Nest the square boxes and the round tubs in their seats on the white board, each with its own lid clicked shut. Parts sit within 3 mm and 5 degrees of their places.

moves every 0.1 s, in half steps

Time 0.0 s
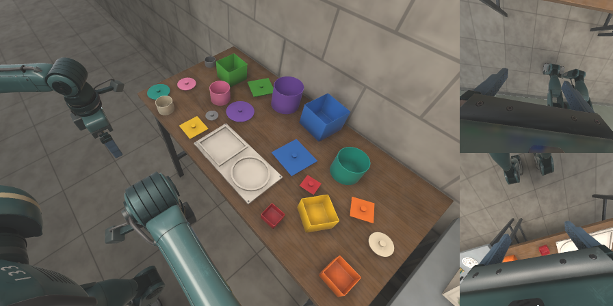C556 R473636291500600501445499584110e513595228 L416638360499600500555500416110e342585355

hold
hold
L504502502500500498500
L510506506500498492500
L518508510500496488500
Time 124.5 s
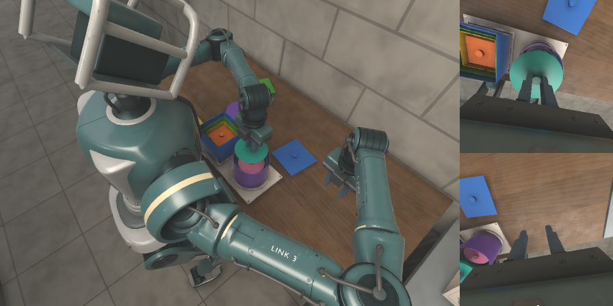C556 R573660332500600500561500421037e549603260 L517663368500600500562500422018e493617439

L502530492
R500500500 L500520500
L500512502
hold
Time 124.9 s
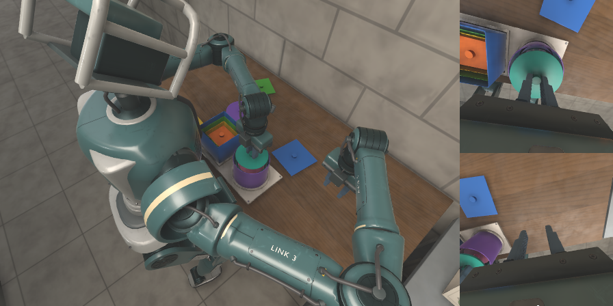C556 R573660332500600500561500421037e549603260 L517668367500600500562500421018e494619438

L500500500
hold
hold
L500510500
L500520500
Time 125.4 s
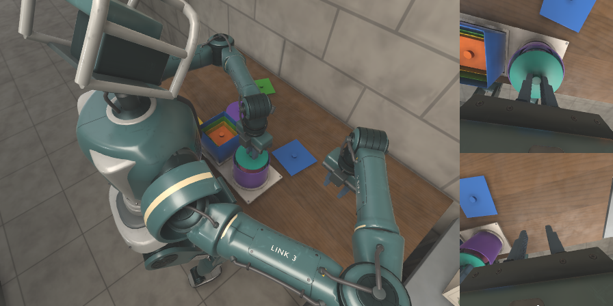C556 R573660332500600500561500421037e549603260 L517669367500600500562500421018e494620438

L500522500
L500518500
L500514500
L500508500
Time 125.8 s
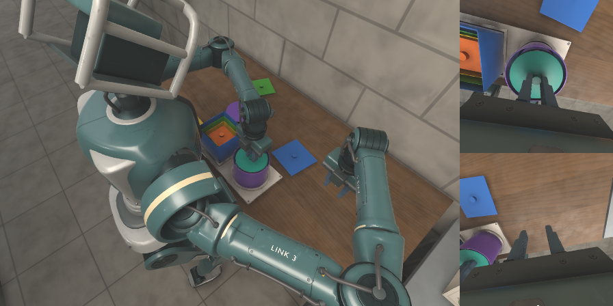C556 R573660332500600500561500421037e549603260 L517673367500600500562500421018e493622438

hold
hold
L500502500
L500506500
L500508500
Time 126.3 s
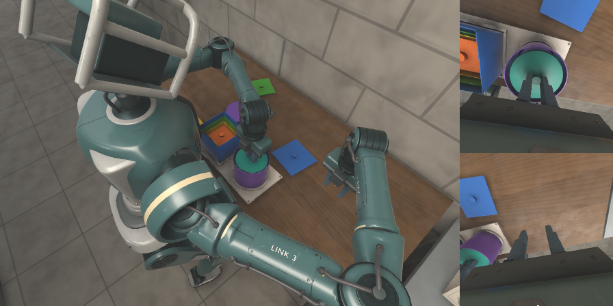C556 R573660332500600500561500421037e549603260 L517674367500600500562500421018e493622438

L500508500
L500506500
L500504500500500500510
L500504500500500500507
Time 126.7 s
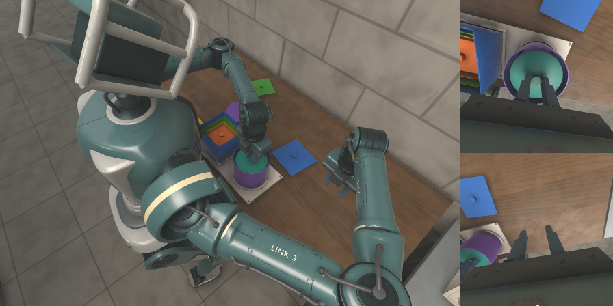C556 R573660332500600500561500421037e549603260 L517675367500600500562500421026e493623438

hold
L500502500
L500504500
L500512502
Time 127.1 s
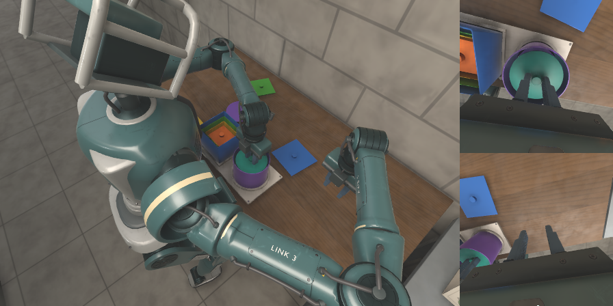C556 R573660332500600500561500421037e549603260 L517676367500600500562500421025e493623438

L500518502
L500524502
L500532504
hold
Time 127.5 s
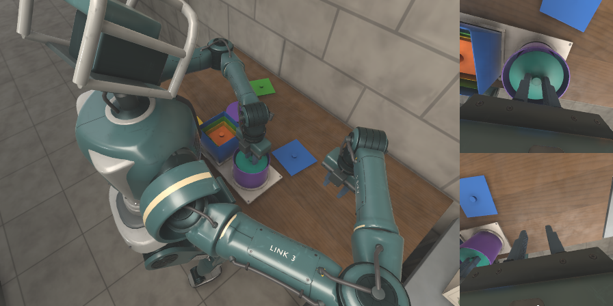C556 R573660332500600500561500421037e549603260 L517676367501600499562499421025e493624438

hold
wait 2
L500516502
L500500500
L500490500
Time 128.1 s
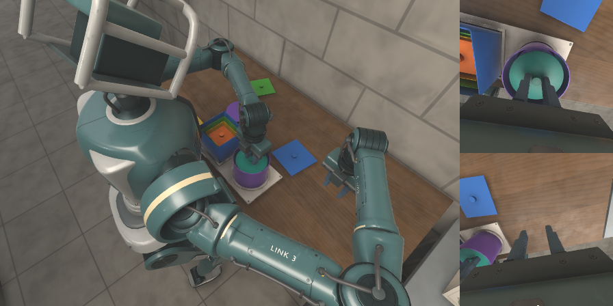C556 R573661332500600500561500421037e549603260 L517676367500600500562500421025e493624438

L500482500
L500470500
L500464500
L500468500
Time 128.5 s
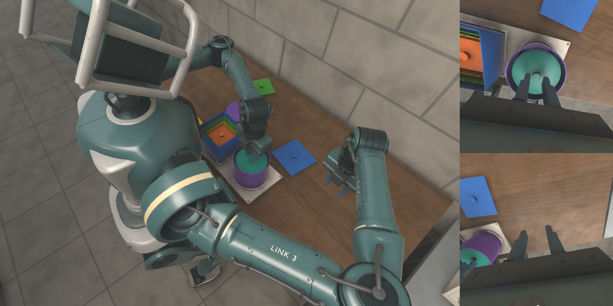C556 R573660332500600500561500421037e549603260 L517671367500600500562500421025e493620438

L500478498
L500488500
L500496500
hold
